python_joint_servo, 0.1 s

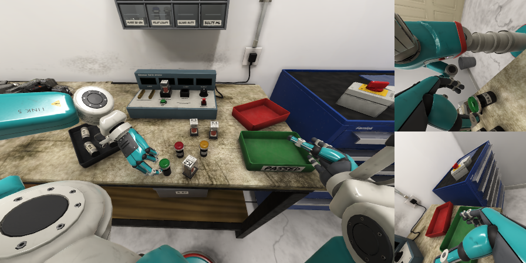R joints 29 -7 -21 141 -1 -96 107, 358 -8 1046, 56 82 -14, 73 -56 -39, 63, tips 10 -8 81, 14 69 82, 3 70 83, -8 70 80, -19 69 68. L joints 68 121 -74 131 -33 66 41, 186 233 964, 50 -29 -82, 50 87 0, 40, tips 9 -6 82, 15 -55 83, 4 -56 83, -7 -27 44, -14 -26 40. Torso joints 332. Camera 108 52 1227, 58 44 -69, 60 -80 0
right.servo_j([0.513, -0.115, -0.373, 2.467, -0.024, -1.681, 1.870])
right.gripper.move(0.063)
right.move_thumb(0.010, -0.008, 0.081)
right.move_index(0.014, 0.069, 0.082)
right.move_middle(0.003, 0.070, 0.083)
right.move_ring(-0.008, 0.070, 0.080)
right.move_little(-0.019, 0.069, 0.068)
left.servo_j([1.192, 2.113, -1.288, 2.290, -0.580, 1.160, 0.723])
left.gripper.move(0.040)
left.move_thumb(0.009, -0.006, 0.082)
left.move_index(0.015, -0.055, 0.083)
left.move_middle(0.004, -0.056, 0.083)
left.move_ring(-0.007, -0.027, 0.044)
left.move_little(-0.014, -0.026, 0.040)
torso.move(0.332)

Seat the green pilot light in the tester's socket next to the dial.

left.servo_j([1.157, 2.043, -1.327, 2.288, -0.627, 1.074, 0.721])
left.move_middle(0.004, -0.055, 0.082)
left.move_little(-0.013, -0.025, 0.039)
